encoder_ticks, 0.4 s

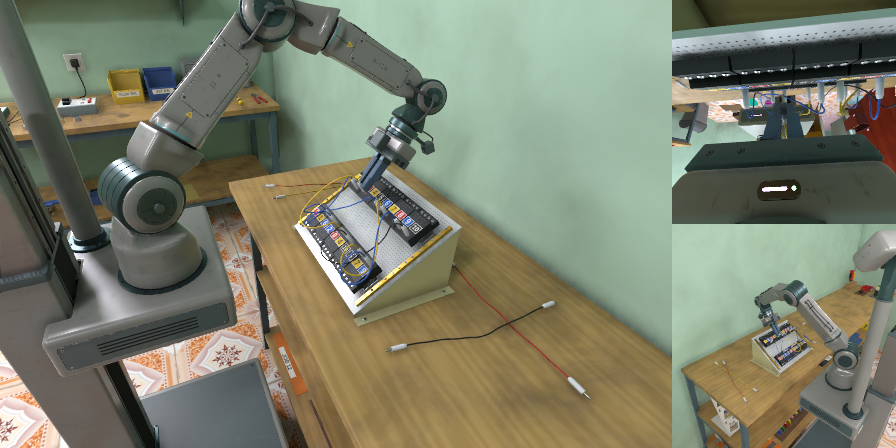R joints -22 42 -34 86 14 95 -17, 502 -4 171, -60 -1 -80, 2 -100 0, 7. Torso joints 484. Base. Camera 124 -675 564, 35 76 -55, 91 -41 1
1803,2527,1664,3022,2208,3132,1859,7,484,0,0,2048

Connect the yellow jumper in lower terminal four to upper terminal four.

1807,2541,1667,3013,2209,3133,1860,0,484,0,0,2048
